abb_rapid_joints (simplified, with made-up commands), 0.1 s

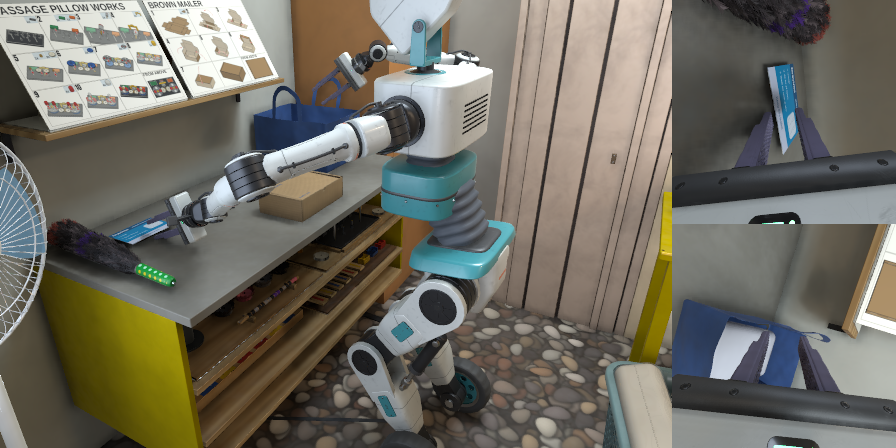R joints 106 73 -94 103 86 -48 105, 614 -327 288, 75 28 -59, 56 19 80, 46. L joints 71 59 -104 85 -13 -28 19, 681 400 32, 91 4 -42, 42 2 91, 36. Torso joints 282. Base. Camera -455 1198 624, 50 -76 -42, -84 -55 -2
T_ROB_R: MoveAbsJ [106.2,72.6,-94.0,102.7,86.1,-47.7,104.7], v10, fine, tool0;
T_ROB_R: g_MoveTo 46.1;
T_ROB_L: MoveAbsJ [70.8,59.2,-103.6,84.7,-12.5,-28.3,19.3], v10, fine, tool0;
T_ROB_L: g_MoveTo 35.8;
Set_torso [282.0];
Set_base [0.0,0.0,0.0];

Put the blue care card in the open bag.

T_ROB_R: MoveAbsJ [101.7,72.3,-93.3,108.3,80.0,-37.0,109.4], v400, fine, tool0;
T_ROB_R: g_MoveTo 46.2;
T_ROB_L: MoveAbsJ [70.8,57.0,-103.4,80.9,-11.8,-26.7,19.2], v200, fine, tool0;
T_ROB_L: g_MoveTo 36.3;
Set_base [0.2,0.0,0.0];
